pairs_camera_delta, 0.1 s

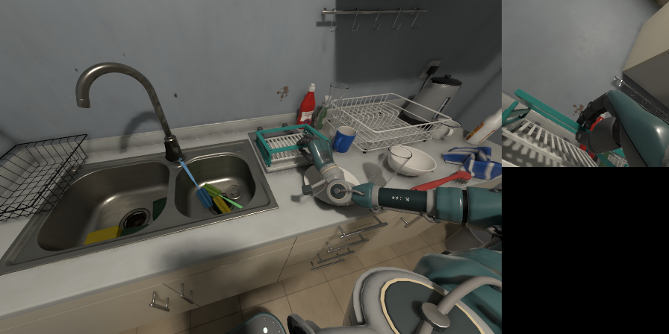R 188 -78 626, -28 -29 92, -10 -94 -33, 6, tips 15 35 125, 24 55 125, 7 56 125, -10 43 56, -22 42 51. Base. Head -25 44. Camera 1348, 0 -72 -70

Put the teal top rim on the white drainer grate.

position x=+2 y=+5 z=+2 rotation rx=-0.3 ry=+0.1 rz=-0.1 grip=-6 thumb thumb_x=+3 thumb_y=+19 thumb_z=-7 index index_x=-1 index_y=-6 index_z=-2 middle middle_x=-1 middle_y=-5 middle_z=-2 ring ring_x=+0 ring_y=+0 ring_z=+0 little little_x=+1 little_y=-1 little_z=+1 | base forward=+0 left=+0 turn_left=+0.0
